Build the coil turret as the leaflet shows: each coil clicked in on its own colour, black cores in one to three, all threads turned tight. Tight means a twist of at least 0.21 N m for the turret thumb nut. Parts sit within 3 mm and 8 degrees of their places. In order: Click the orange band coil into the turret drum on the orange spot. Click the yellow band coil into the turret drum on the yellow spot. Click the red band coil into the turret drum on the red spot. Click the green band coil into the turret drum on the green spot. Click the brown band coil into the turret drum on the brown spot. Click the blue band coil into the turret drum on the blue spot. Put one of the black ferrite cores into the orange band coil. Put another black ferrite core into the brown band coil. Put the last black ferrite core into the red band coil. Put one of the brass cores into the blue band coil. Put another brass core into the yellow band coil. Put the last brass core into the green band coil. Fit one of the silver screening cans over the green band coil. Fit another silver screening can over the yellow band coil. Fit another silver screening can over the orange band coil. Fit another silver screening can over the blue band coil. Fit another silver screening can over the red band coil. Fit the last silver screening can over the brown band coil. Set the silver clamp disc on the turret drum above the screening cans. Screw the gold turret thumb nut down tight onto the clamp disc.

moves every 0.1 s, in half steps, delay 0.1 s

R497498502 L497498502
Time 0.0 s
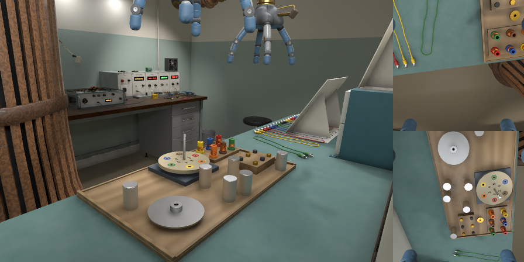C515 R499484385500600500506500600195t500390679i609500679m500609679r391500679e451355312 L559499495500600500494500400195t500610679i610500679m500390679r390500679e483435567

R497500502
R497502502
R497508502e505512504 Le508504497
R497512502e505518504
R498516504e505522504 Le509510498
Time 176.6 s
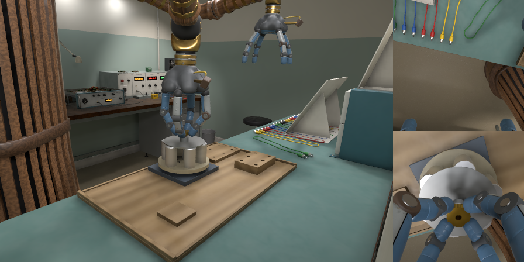C515 R494549432500600500407500537025t500478679i522500679m501523679r477500679e479437337 L577499538500600500531500405195t500610679i610500679m500390679r390500679e488447591

R498498501500606500500
R498498501499606498500e467564493
R497498500499606498500
R498500501500604500500
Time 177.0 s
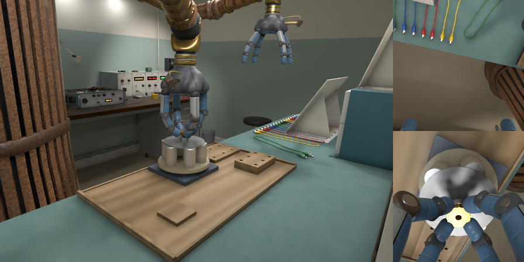C515 R494549432500600500463500593025t500478679i522500679m501523679r477500679e470452334 L577499538500600500531500405195t500610679i610500679m500390679r390500679e488447591

R498498501500604500500
R497498500499606498500
R497500500499606498500e457570513
R497498500500606500500
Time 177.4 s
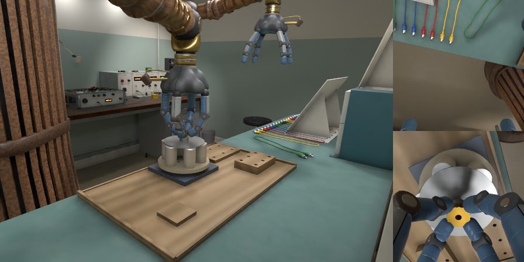C515 R494550432500600500541500591025t500478679i522500679m501522679r477500679e460468334 L577499538500600500531500405195t500610679i610500679m500390679r390500679e488447591

R497498500500606500500
R498498501500606500500
R497498500499606498500e451570535
R497498500499606498500
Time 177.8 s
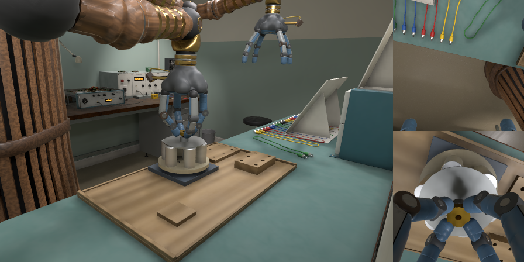C515 R494550432500600500595500533025t500477679i522500679m500522679r477500679e448485338 L577499538500600500531500405195t500610679i610500679m500390679r390500679e488447591

R498498501500604500500
R497498500500604500500e451570554
R497498500497606500500
R497498500497606500500i479500488m499479488r520501489
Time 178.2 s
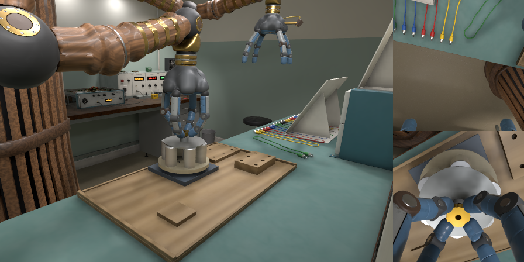C515 R494550432499600501589501454025t500478679i522500679m500522679r477500679e435501348 L577499538500600500531500405195t500610679i610500679m500390679r390500679e488447591

R497500500499606498500e447558575
R497498500499584498500
R497498500500542500500
hold
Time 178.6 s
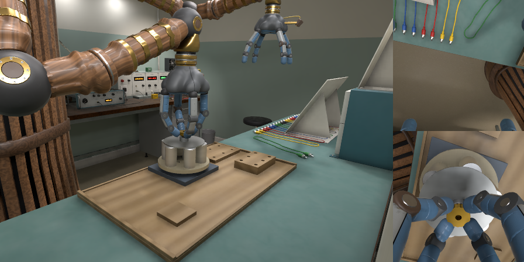C515 R494550432499600500534500406025t500478679i522500679m500522679r477500679e423513363 L577499538500600500531500405195t500610679i610500679m500390679r390500679e488447591

hold
R497498500499494498500t500511494i483500491m500483491r517500492e516490485
R497498500499490498500t500504498i493500497m500493497r506500497e523482474
R497498500500490500500t500499500i501500500m500501500r500501500e523480474
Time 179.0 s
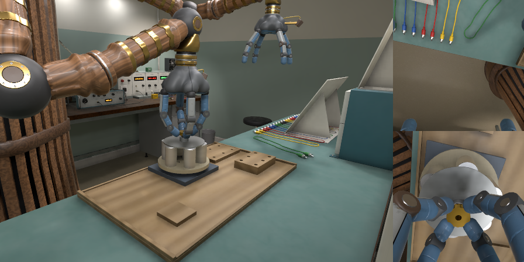C515 R494550432500600500530500405025t500478679i522500679m500523679r477500679e423513363 L577499538500600500531500405195t500610679i610500679m500390679r390500679e488447591

R497498500501482502500t500499500r499501500e525476470
R497500500502448499500t500498500i502499500m500502500r499501500
R499500498502412499500t500498499i502499499r498500499e553444438
R498498497501396502500t500496500i504499499m501503499r496500499
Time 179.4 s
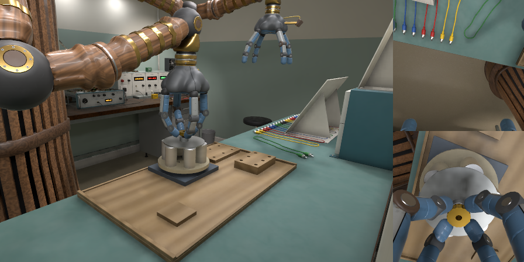C515 R494550432500600500550500413030t500476679i524500679m500525680r475500680e429508355 L577499538500600500531500405195t500610679i610500679m500390679r390500679e488447591

R498498497501394502500t500497500m501503499e566426441
R499498498501394502500i503500500
R499498498501392502500r499500500
R497498500501394502500e559422464
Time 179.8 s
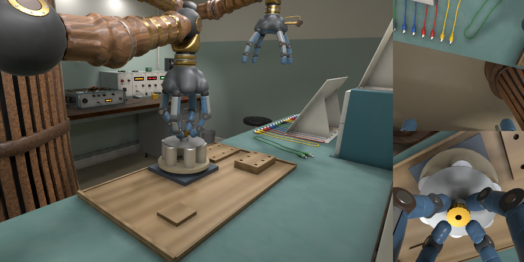C515 R494550432500600499597500476036t500472679i528499678m500528679r472500679e443492342 L577499538500600500531500405195t500610679i610500679m500390679r390500679e488447591

R497498500503396500500
R499498498503404500500
R499498498500414500500m499499500
R497498500500414500500e535454493
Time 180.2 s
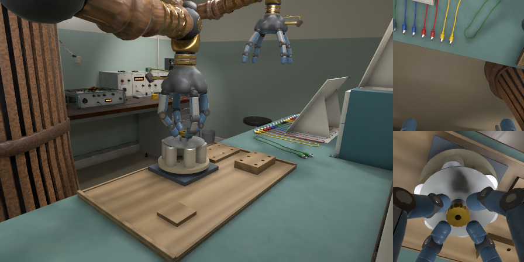C515 R494550432500600500586500552037t500472679i528499678m501529679r471500679e454476335 L577499538500600500531500405195t500610679i610500679m500390679r390500679e488447591

R497500500501404502500
R497498500501396502500
R499498498500394500500
R499498498500394500500
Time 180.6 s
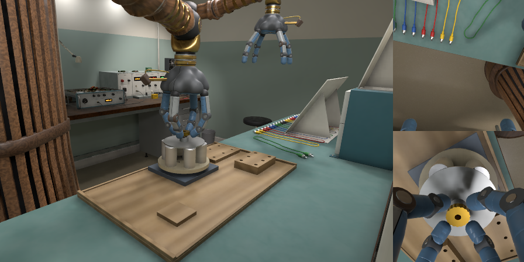C515 R494550432500600500530500596036t500472679i528499678m500528679r471500679e463463334 L577499538500600500531500405195t500610679i610500679m500390679r390500679e488447591

R498498497501394502500
R497498500501394502500e543430510
R497498500500394500500
R499498498502396499500
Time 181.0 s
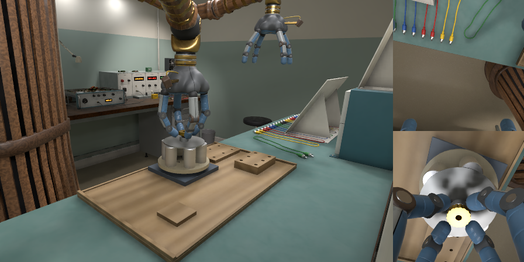C515 R494550432500600500451500587036t500472679i528499678m500528679r471500679e473448335 L577499538500600500531500405195t500610679i610500679m500390679r390500679e488447591

R497498500501398502500e536436520
R496498498500398500500
R499498498500398500500
R497498500501398502500e532438528
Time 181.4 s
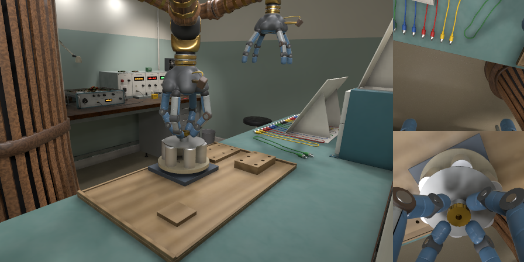C515 R494550432500600500403500526036t500472679i528499678m500528679r471500679e481433339 L577499538500600500531500405195t500610679i610500679m500390679r390500679e488447591

R497498500501400502500
R499498498500400500500
R499498498502398499500
R497498500502398499500e525446539
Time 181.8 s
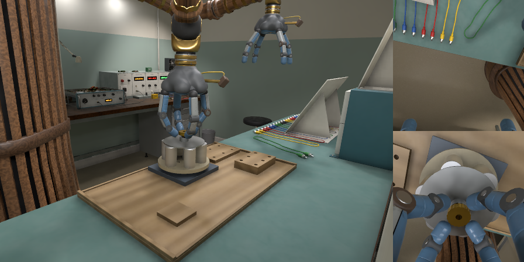C515 R494550432500600500413500450036t500472679i528499678m500528679r471500679e487420346 L577499538500600500531500405195t500610679i610500679m500390679r390500679e488447591

R496500498500400500500
R499498498500404500500
R499498498500438500500
R497498500500478500500
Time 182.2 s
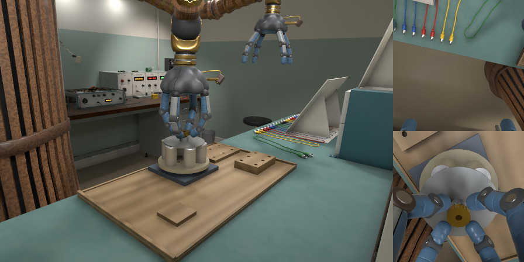C515 R494550432500600500472500404036t500472679i528499678m500528679r471500679e493409355 L577499538500600500531500405195t500610679i610500679m500390679r390500679e488447591

hold
hold
hold
hold
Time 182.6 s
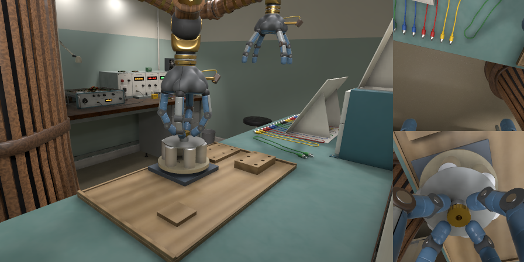C515 R494550432500600500482500402036t500472679i528499678m500528679r471500679e493408356 L577499538500600500531500405195t500610679i610500679m500390679r390500679e488447591

R499500498500504500500t500505500i496501500m500495500r505500500
R499500498500510500500
R496498498500512500500m500495500r505500500
R496498498500516500500t500505500i496500500m500499500r505500500
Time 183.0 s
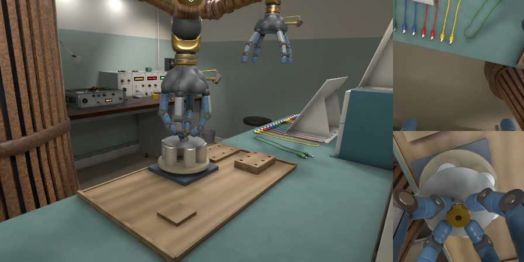C515 R494550432500600500478500402030t500476679i526500679m500525679r474500679e493408355 L577499538500600500531500405195t500610679i610500679m500390679r390500679e488447591

R497500500500548500500t500500499i496500500r500500499
R499500498500584500500t500503499i497500499m500495498r504500498
R498500497500600500500t500507496i490500494m499486493r512499494
R496500498500602500500t500513494i483500490m499479489r519499490e477550464
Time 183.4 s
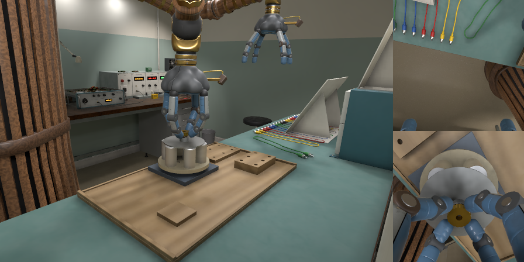C515 R494550432500600500444500417029t500476679i524500679m501525680r475501679e491414351 L577499538500600500531500405195t500610679i610500679m500390679r390500679e488447591

R497500500500600500500t500514492i481501489m499477488r521499489
R497498500499600498500m499479488r520500489
R497498500499602498500
R497498500500602500500
